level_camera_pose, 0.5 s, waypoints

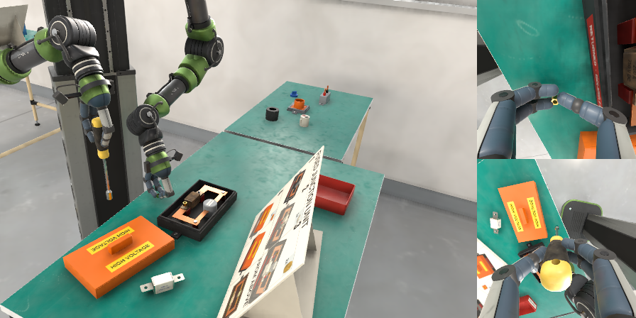R -305 419 811, 0 100 0, -70 0 71, 22, tips 0 -21 145, 12 16 146, -12 20 145. L -195 670 931, 0 100 0, 67 0 -74, 1, tips 0 9 129, 12 -6 129, -12 -11 131. Base. Camera 685, 3 49 87, 100 -6 0
R424605453500600500430500571022t500500500i500500500m500500500 L451667483500600500567500426001t500500500i500500500m500500500 B500500500

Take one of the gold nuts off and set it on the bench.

R424605453500600500430500571007t500527488i500479491m500477491 L451672483500600500567500426001t500501501i500499500m500499500
